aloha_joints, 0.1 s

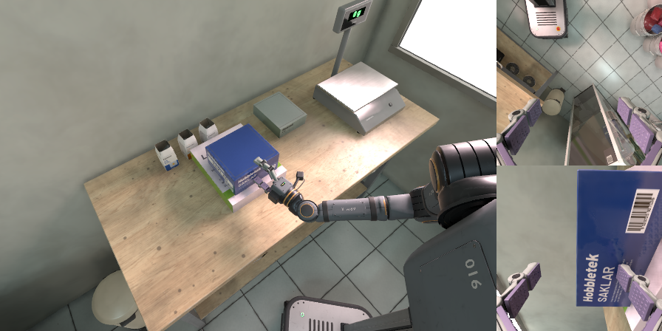R joints -27 18 99 -94 -42 27, 453 -433 161, 81 -59 -1, 0 0 -100, 106. L joints -2 134 119 130 -69 22, 402 338 434, 0 0 -100, 0 100 0, 106. Torso joints 934. Camera 398 82 922, 9 -57 -82, -99 -15 0
[-0.035, 2.346, 2.072, 2.267, -1.196, 0.378, 1.00, -0.464, 0.306, 1.728, -1.643, -0.731, 0.475, 1.00, 0.934]

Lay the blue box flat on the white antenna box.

[-0.038, 2.353, 2.071, 2.272, -1.192, 0.375, 1.00, -0.394, 0.359, 1.660, -1.593, -0.717, 0.478, 1.00, 0.934]
